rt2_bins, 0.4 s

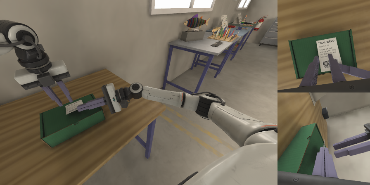R 549 37 114, 23 96 -18, 42 7 91, 0. L 584 87 149, 14 -2 -99, 13 -99 4, 28. Base. Camera 146 -40 461, 69 -36 -63, -47 -88 0

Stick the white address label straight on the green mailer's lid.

0 125 128 115 128 128 128 229 132 116 81 135 129 133 199 128 128 128
